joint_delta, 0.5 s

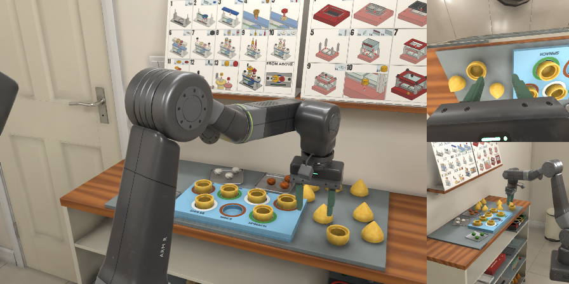R joints 30 31 67 2 76 -18, 507 -323 916, 10 -2 -99, 20 98 1, 58. Torso joints 266. Base. Camera -307 -278 1385, 91 22 -35, 22 -98 -4

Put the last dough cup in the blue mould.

R544573417476569464500 B500500500
